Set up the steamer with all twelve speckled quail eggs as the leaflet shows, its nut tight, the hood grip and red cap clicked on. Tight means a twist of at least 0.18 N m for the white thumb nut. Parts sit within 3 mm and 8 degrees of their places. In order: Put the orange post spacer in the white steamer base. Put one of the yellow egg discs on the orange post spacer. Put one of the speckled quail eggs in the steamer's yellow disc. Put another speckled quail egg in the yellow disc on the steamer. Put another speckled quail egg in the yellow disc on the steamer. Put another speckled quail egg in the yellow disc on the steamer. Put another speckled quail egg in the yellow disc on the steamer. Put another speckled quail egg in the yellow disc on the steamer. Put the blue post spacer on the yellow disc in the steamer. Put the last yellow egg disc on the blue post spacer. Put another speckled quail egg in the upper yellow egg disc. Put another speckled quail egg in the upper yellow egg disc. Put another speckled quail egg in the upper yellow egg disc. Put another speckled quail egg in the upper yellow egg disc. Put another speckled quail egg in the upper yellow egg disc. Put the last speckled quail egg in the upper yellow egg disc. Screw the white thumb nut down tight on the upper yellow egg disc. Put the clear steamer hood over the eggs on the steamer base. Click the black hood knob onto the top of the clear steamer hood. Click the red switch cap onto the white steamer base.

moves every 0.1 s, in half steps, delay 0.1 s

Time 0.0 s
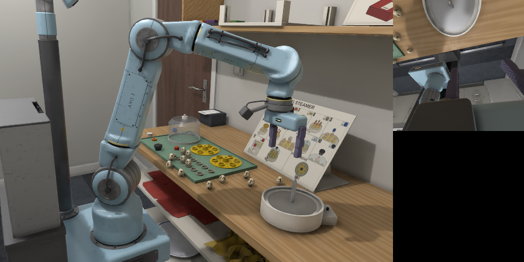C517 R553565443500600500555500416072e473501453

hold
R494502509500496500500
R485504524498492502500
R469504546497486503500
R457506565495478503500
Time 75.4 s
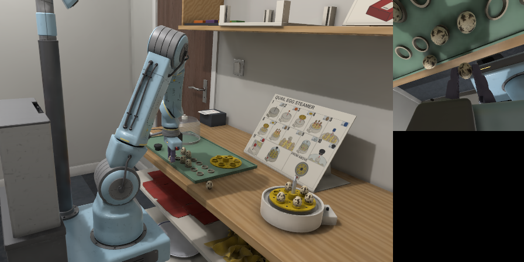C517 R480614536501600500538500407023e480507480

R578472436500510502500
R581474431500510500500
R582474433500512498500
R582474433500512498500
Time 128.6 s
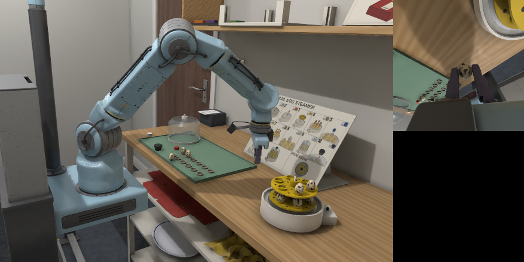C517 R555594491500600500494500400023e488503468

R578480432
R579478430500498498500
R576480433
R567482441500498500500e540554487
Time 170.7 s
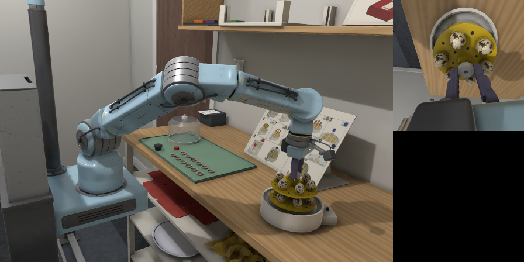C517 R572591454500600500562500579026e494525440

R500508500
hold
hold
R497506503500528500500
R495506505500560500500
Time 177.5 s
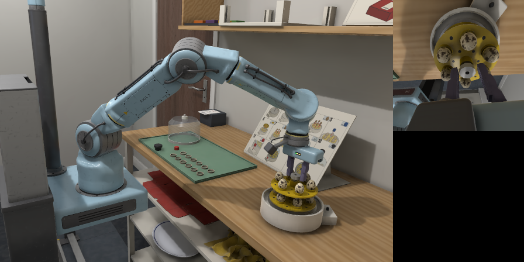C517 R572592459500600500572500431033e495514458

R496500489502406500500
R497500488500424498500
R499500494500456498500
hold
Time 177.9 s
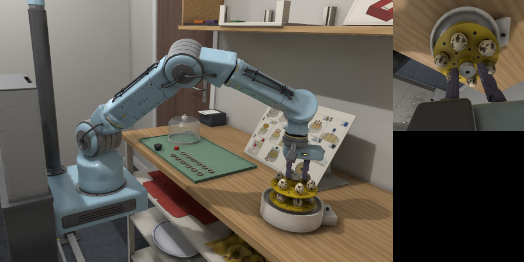C517 R570593456500600500600500493033e494515452

hold
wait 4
R500500502
hold
hold
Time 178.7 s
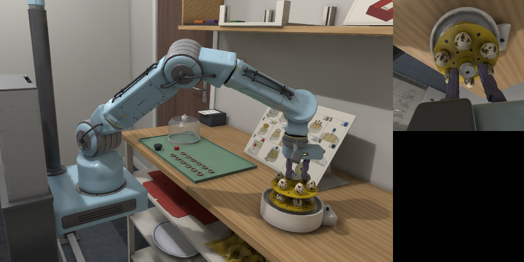C517 R570593456500600500600500499033e493515452

hold
R502500498
R505500497500500500488
hold
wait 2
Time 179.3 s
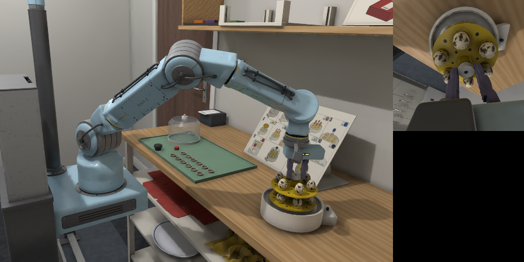C517 R571593456500600500600500499027e494516452

R500500500500504500500
R501500504500528500492
R502500508500556500500
R504500509500582502500e506498517
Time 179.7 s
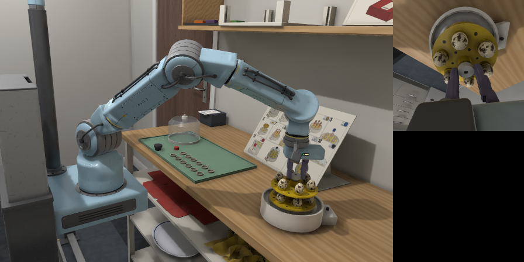C517 R571593456500600500600500490026e494515453

R506500511500596502500
R508502509500602500500
R510502508500604500500
R511502506500604502500
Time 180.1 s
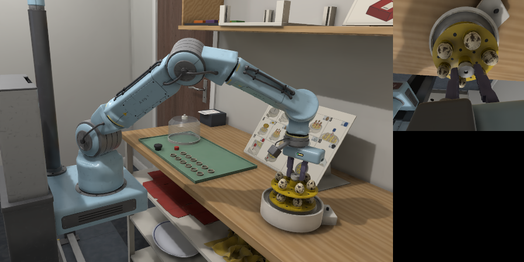C517 R572592459500600500564500423026e496514459

R513502503500608502500
R515502501500608502500e513504524
R514502499498608500500e513506522
R513502495498608500500
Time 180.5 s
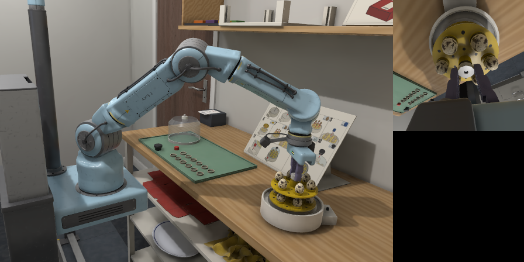C517 R575592460500600500488500401026e498514465

R513502493500612500500
R512502489500616500500
R510502488500614502500
R505502487500616500500
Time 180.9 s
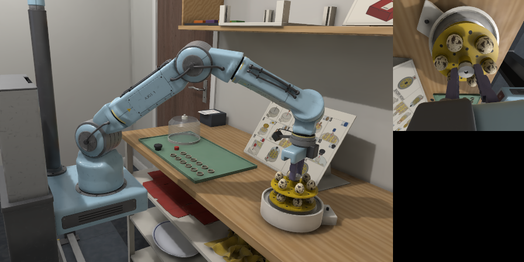C517 R577592459500600500424500435026e500515469

R503502485498616500500
R501504485498616502500e508506517
R497504486500614502500
R493504487500614500500
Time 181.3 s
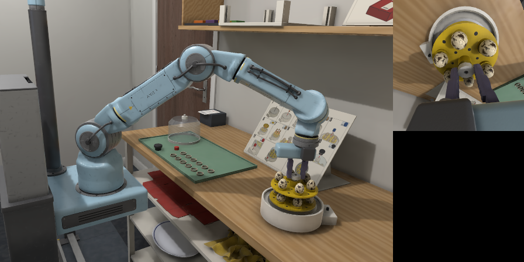C517 R578592456500600500401500516026e503516474

R492504490498614500500
R490504490498614502500
R488504492500616502500
R487504497500618500500
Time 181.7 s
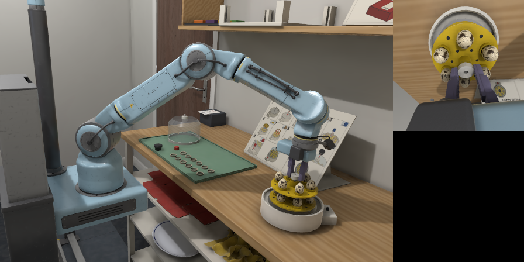C517 R576592454500600500447500585026e503516480

R485504499498616500504e500496531
R486504501498606502500
R488504503500588502500
R493504504500560500500
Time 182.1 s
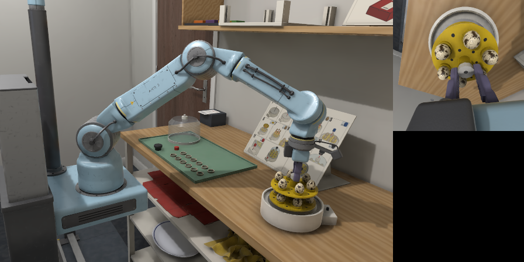C517 R574592453500600500530500596026e504516486

R497502503498528500500
R498502500498508500500
hold
R500502500500500500504
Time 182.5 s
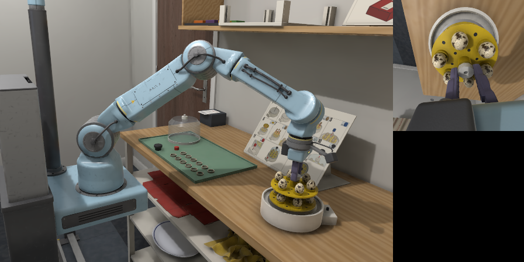C517 R573592454500600500555500584025e504516489

R500502500500500500510
hold
R498502498500498500506
R497500497
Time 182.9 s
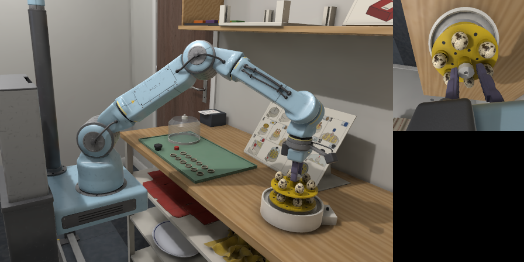C517 R573593454500600500555500584035e504516489

R499500494500488500500
R503500495500460500500
R509500496500430500500
R514498497500406500500
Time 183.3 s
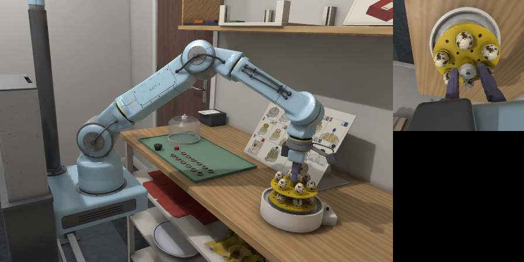C517 R573593453500600500543500590032e504516488

R516500499500392500500
R515500503502386500500
R515500505502386500500e498504462
R514500507500386500500
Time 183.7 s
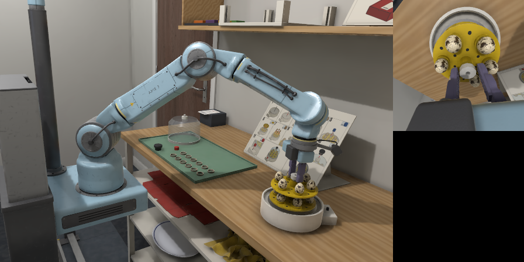C517 R576593453500600500457500590032e504516479

R510498510500386500500
R508500517500384500500
R505500515502386500500
R503500516502384500500
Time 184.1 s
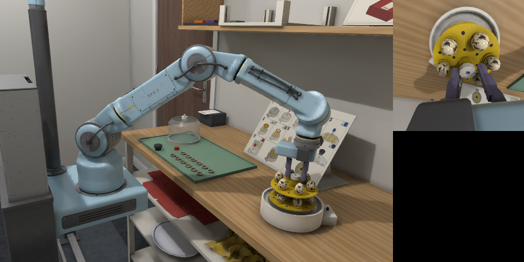C517 R578593455500600500407500536032e503517475

R499500515500386500500
R495500515500384498500e488494474
R491500514500388498500
R488498511500386500500
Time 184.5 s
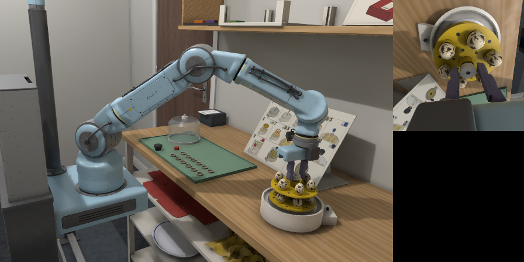C517 R578593458500600500412500452032e502516470

R488498509500386500500
R485500505500386500500
R484500501500384500500
R484500499500388500500e485496466
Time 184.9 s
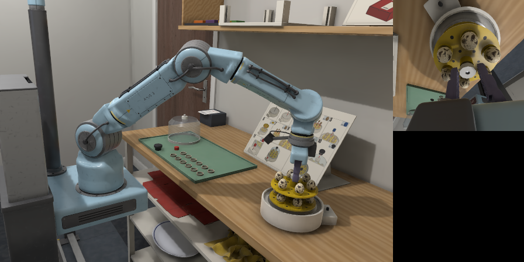C517 R575593460500600500479500402032e499514466

R485500495502390500500
R486500493502392500500
R488500492500390498500
R489500488500392498500
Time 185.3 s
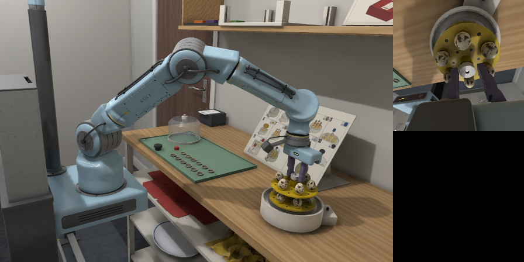C517 R572593459500600500558500419032e496514459

R493500487500398500500
R497500488500412500500
R498500490500430500500e495510475
R499498494500460500500
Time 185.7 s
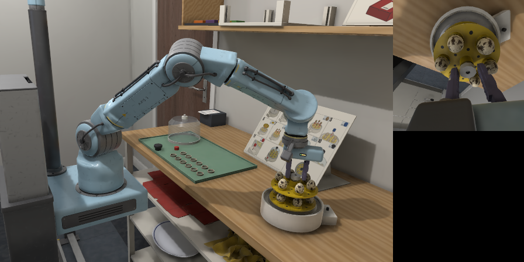C517 R570593457500600500598500481032e494515453

hold
hold
hold
R502502500
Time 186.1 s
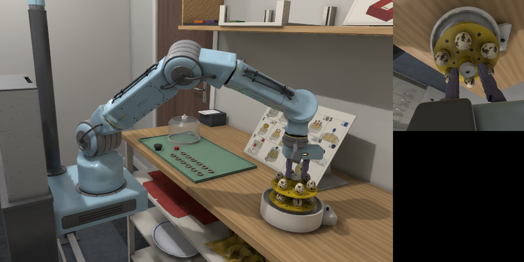C517 R570593456500600500600500499032e493516451

R506502499500500500488
hold
hold
hold
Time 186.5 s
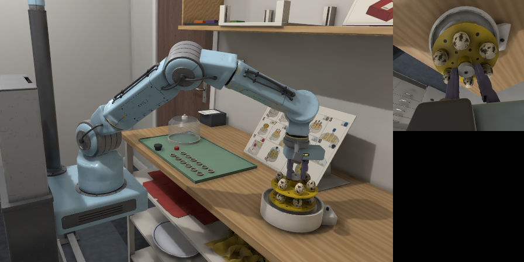C517 R571593456500600500600500499027e494516451

R500500502500504500500
R501500504500528500492
R502500508500558500500
R504500509500582500500
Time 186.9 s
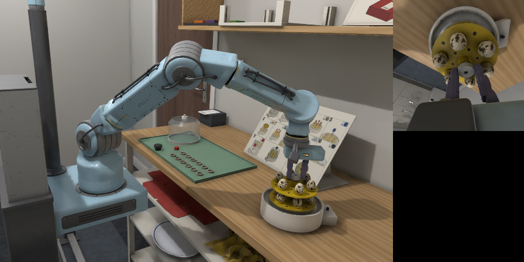C517 R571593457500600500599500484026e494516452

R504500511500596500500
R508500510500606500500
R510500508500608500500
R511500506500610500500e511500524
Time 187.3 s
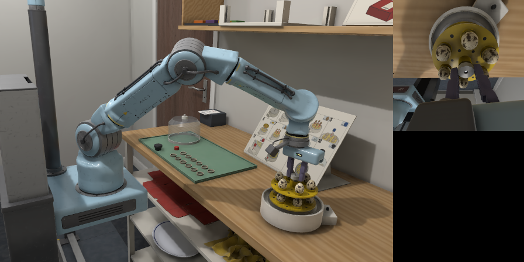C517 R572593459500600500563500422026e495514458

R513500503500610502500e513504522
R515502501500610502500e514504526
R514502499500610500500e514504526
R513502495500612500500
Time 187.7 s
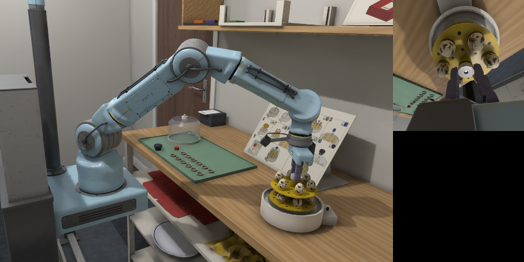C517 R575593460500600500486500401026e498514463

R513502493500614500500
R510502490500614502500
R508502488498616502500
R505502487498614502500
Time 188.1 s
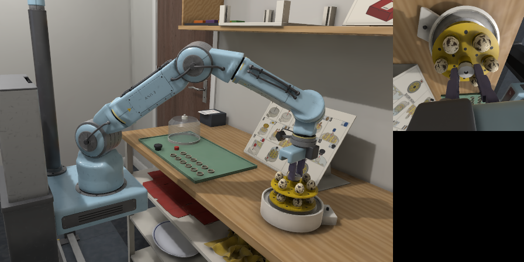C517 R577593458500600501416500445026e500515469

R503502485498616502500e508506517
R499502484500616502500
R497502484500614502500
R493502487498616502500
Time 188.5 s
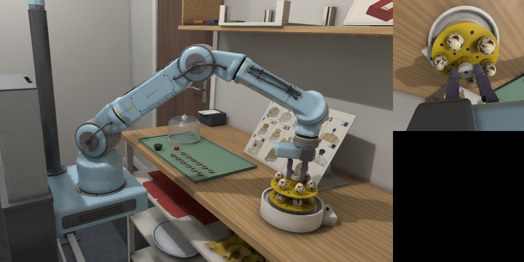C517 R578593455500600500408500539026e503516475

R491502488498614502500
R488502490500614500500
R486504493500616500500
R485504495498614502500e502498528
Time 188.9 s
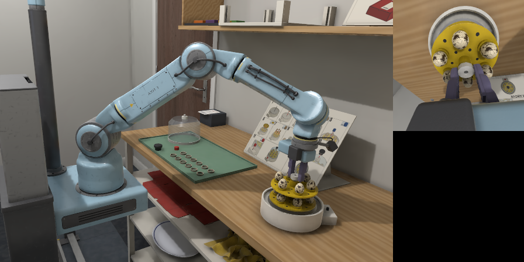C517 R576593453501600500460500592026e503516480

R485504499498614502500
R486504501500606502500
R488504503500586502500
R493504504500556502500
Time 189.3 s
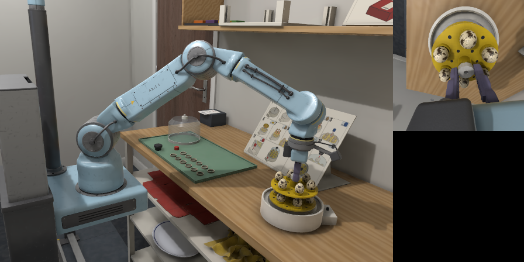C517 R573593453500600500538500592026e504516487

R495504503498526500500
hold
R498504500500500502500
hold
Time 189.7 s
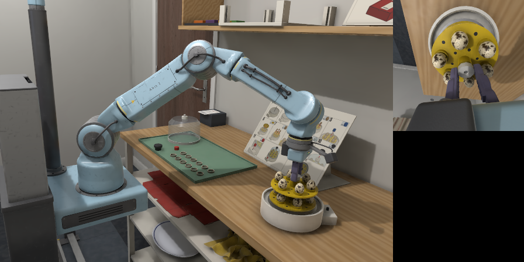C517 R573593453501600500555500583026e504516490

hold
R498504500500498500510
hold
R498502500500498502506
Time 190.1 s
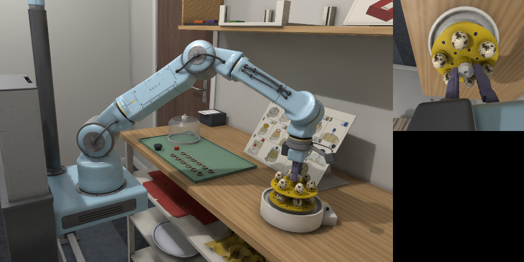C517 R573593453501600500555500584029e504516489

R498500498
R499500494500484500500
R503500493500456500500
R509500496500426500500
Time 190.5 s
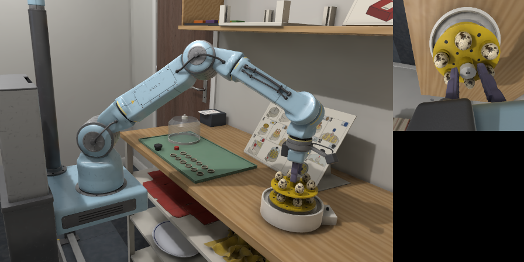C517 R572593453500600500547500589032e504516489

R514500497500404500500
R516500501500390498500e497502460
R515500503502386500500
R513498505502386500500
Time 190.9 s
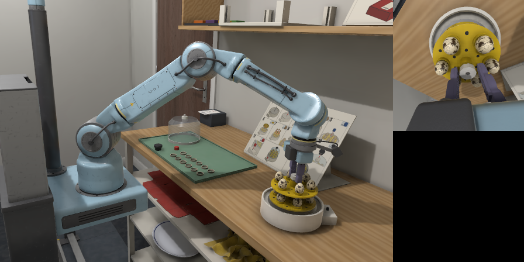C517 R576593452500600500464500593032e503516480

R514500509500386500500
R511500512500386500500
R507500515500388500500
R505500515502386500500
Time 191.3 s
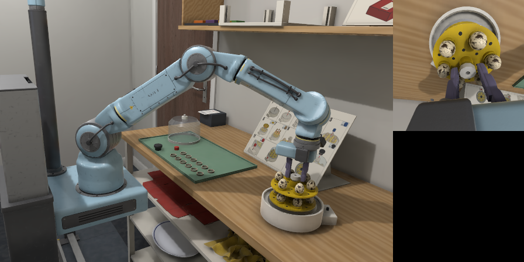C517 R578593454500600500410500544032e503517476

R501500516502384500500
R497500515500386500500e490494473
R495498515500386498500
R493498514500384498500
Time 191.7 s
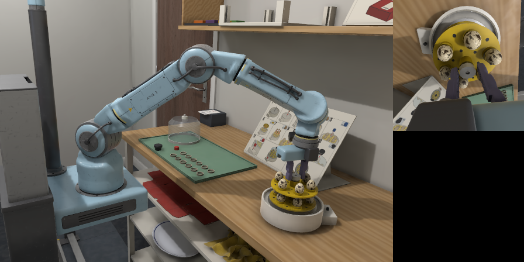C517 R578593458500600500408500460032e502517471

R488500511500386500500
R486500509500384500500
R485500505500386500500
R484500501500386500500
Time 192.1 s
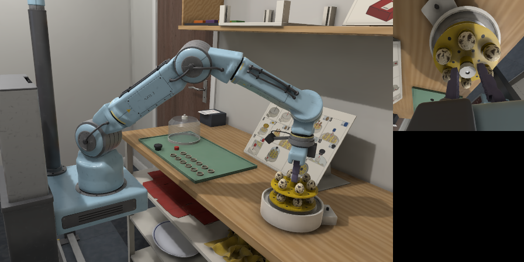C517 R575593460500600500472500404032e499515467

R485500497500390500500e484498465
R487500495500390500500
R486500493502390500500
R488500492502392500500
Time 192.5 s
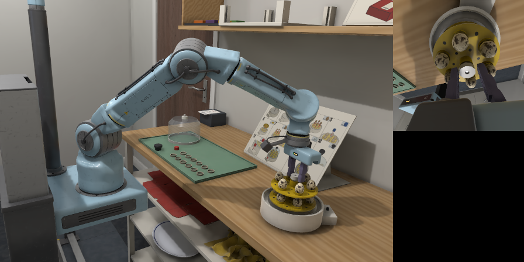C517 R572593459500600500552500414032e496514460

R489500488500394498500
R493500487500398498500
R496500489500414500500
R498500490500432500500
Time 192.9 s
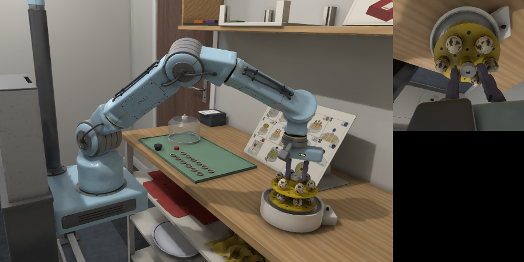C517 R570593457500600500598500482032e494515453

R501500494500460500500e496508482
R500500498
hold
hold
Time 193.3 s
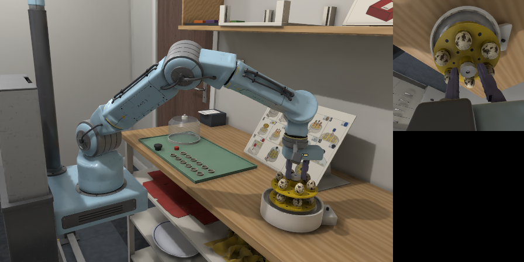C517 R570593456500600500600500500032e493516451

R504500499
R506500499500500500489
hold
R502498500
